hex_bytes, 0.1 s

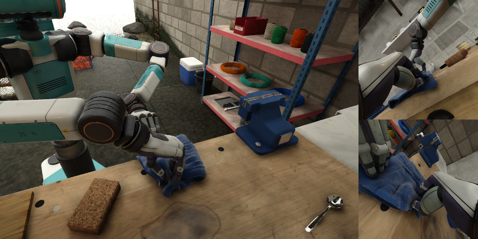R -15 378 305, 15 98 -16, 89 -6 46, 8, tips 15 31 122, 22 56 121, 4 53 126, -13 48 119, -28 49 106. L -92 377 400, 33 51 -80, -20 86 47, 0, tips 15 -41 123, 22 -53 121, 5 -50 123, -13 -47 119, -28 -50 106. Camera 566, 1 58 82, 100 -2 0

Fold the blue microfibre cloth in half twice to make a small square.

7FF7FF800800800800FFF8008008008008008008008008008008008008008008008037FB8077ED80880EFFF800800800800800800800800800800800800800800800
